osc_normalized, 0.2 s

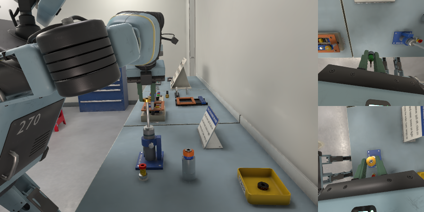R 423 98 231, -8 44 -89, 98 18 0, 26. L 426 325 275, -1 0 -100, -18 -98 0, 16. Base. Camera 543 -631 386, -11 96 -25, 99 10 -4

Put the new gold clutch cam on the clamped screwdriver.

[0.000, 0.001, -0.143, 0.000, 0.000, 0.000, 1.00, 0.000, 0.000, 0.000, 0.000, 0.000, 0.000, 1.00, 0.000, 0.000, 0.000]
